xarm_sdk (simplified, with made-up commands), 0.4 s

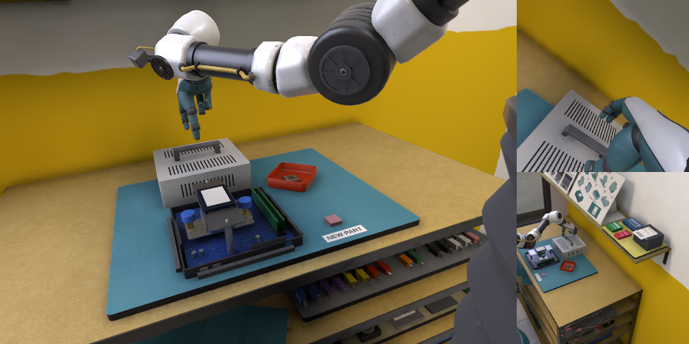R 588 -520 147, 0 0 -100, 59 -81 0, 71, tips 15 4 124, 24 90 126, 6 90 126, -10 40 66, -21 39 59. Base. Camera 233 118 356, 28 -86 -42, -96 -27 -7
arm.set_servo_cartesian([588.0, -519.6, 147.0, 179.9, -0.2, 36.1])
arm.set_gripper_position(631)
arm.move_thumb(15.3, 3.5, 124.3)
arm.move_index(24.1, 89.6, 125.7)
arm.move_middle(6.2, 89.9, 125.6)
arm.move_ring(-9.7, 40.1, 66.0)
arm.move_little(-21.0, 38.6, 59.2)
base.move(0.0, 0.0, 0.0)

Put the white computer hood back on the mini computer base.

arm.set_servo_cartesian([588.1, -519.3, 131.3, 179.8, 0.0, 36.2])
arm.set_gripper_position(467)
arm.move_thumb(15.3, 16.5, 124.3)
arm.move_index(24.0, 78.6, 125.7)
arm.move_middle(6.2, 77.9, 125.6)
arm.move_ring(-9.8, 40.1, 66.2)
arm.move_little(-20.7, 38.8, 58.8)
base.move(-0.1, 0.0, 0.0)
